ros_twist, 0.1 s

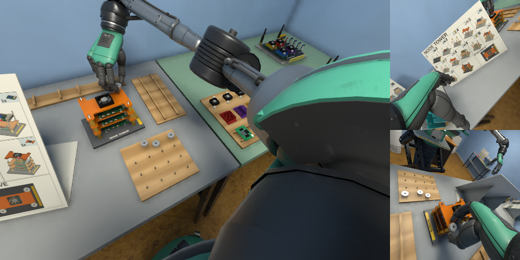R 566 -243 120, -1 2 -100, -48 88 3, 27, tips 15 26 124, 23 67 125, 6 68 125, -10 40 66, -22 39 60. L 383 371 213, 0 0 -100, -88 48 0, 96, tips 15 12 123, 21 -106 124, 4 -106 125, -13 -107 122, -28 -104 102. Base. Head -46 46. Camera 111 -58 483, 38 -50 -78, -71 -70 9

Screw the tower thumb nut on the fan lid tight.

right_twist: {linear: {x: 0.007, y: 0.003, z: -0.002}, angular: {x: 0.00, y: 0.00, z: 0.00}}
right_gripper: {position: 0.021}
right_thumb: {thumb_x: -0.002, thumb_y: 0.048, thumb_z: 0.000}
right_index: {index_x: 0.000, index_y: -0.031, index_z: 0.000}
right_middle: {middle_x: 0.000, middle_y: -0.035, middle_z: 0.000}
right_ring: {ring_x: 0.000, ring_y: 0.000, ring_z: 0.000}
right_little: {little_x: 0.000, little_y: 0.000, little_z: 0.000}
left_twist: {linear: {x: 0.000, y: 0.000, z: 0.000}, angular: {x: 0.00, y: 0.00, z: 0.00}}
left_gripper: {position: 0.096}
left_thumb: {thumb_x: 0.000, thumb_y: 0.000, thumb_z: 0.000}
left_index: {index_x: 0.000, index_y: 0.000, index_z: 0.000}
left_middle: {middle_x: 0.000, middle_y: 0.000, middle_z: 0.000}
left_ring: {ring_x: 0.000, ring_y: 0.000, ring_z: 0.000}
left_little: {little_x: 0.000, little_y: 0.000, little_z: 0.000}
cmd_vel: {linear: {x: 0.000, y: 0.000}, angular: {z: 0.00}}
head: {pan: 0.00, tilt: 0.00}
